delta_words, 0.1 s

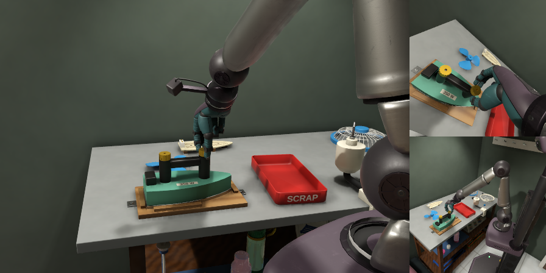R 4 299 781, 0 100 -1, -27 1 96, 30, tips 15 25 124, 23 69 125, 7 69 125, -9 40 66, -22 39 59. Base. Camera 426, 0 32 95, 100 -1 0

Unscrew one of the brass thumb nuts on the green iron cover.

R left 1 up 1 away 1 cw 22 open 1t500500500i500499501m500500500r500500501l500500500 B500500500
